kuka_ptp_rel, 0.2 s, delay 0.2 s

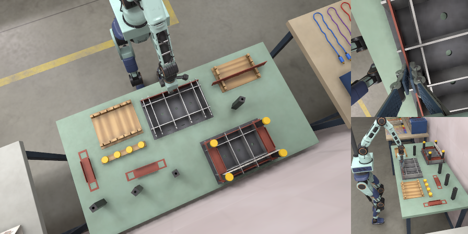R joints -3 34 1 122 -1 24 -85, 431 27 875, 0 0 -100, 100 -2 0, 3. Torso joints 409. Base. Camera 824 -124 2031, -20 10 -98, 38 92 2

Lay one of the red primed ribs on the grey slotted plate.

PTP_REL {A1 0.00, A2 0.16, A3 0.00, A4 -0.03, A5 -0.02, A6 -0.11, A7 0.00}
GRIP(15.4)
